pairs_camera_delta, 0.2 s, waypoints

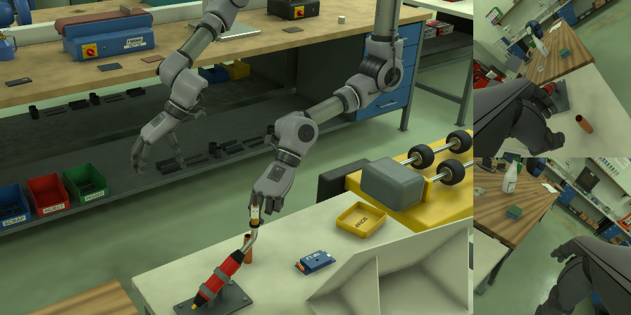R -204 18 1400, 0 87 49, -88 23 -41, 96, tips 15 -12 123, 26 105 124, 5 106 125, -16 106 122, -40 102 103. L 68 140 1316, -4 87 49, 62 -36 70, 33, tips 15 -22 124, 23 -71 126, 5 -71 125, -11 -40 66, -27 -38 59. Camera 1685, 0 -87 -49

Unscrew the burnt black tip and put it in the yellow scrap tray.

R: position x=+0 y=+0 z=+0 rotation rx=+0.0 ry=+0.0 rz=+0.1 | L: position x=+20 y=-41 z=-37 rotation rx=-0.1 ry=+17.4 rz=+9.8 thumb thumb_x=+0 thumb_y=+0 thumb_z=+0 index index_x=+0 index_y=+0 index_z=+0 middle middle_x=+0 middle_y=+0 middle_z=+0 ring ring_x=+0 ring_y=+0 ring_z=+0 little little_x=+0 little_y=+0 little_z=+0
